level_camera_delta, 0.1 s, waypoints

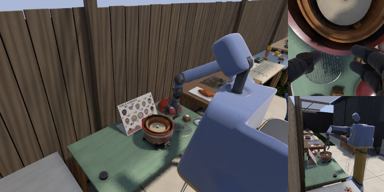R 267 959 1297, -10 99 12, -62 -15 77, 51, tips 0 -37 176, 15 36 178, -15 36 178. Base. Camera 1211, 2 51 86, 100 -3 0

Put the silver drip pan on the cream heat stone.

R584532541509518504499t500500500i500500500m500500500 B500499500
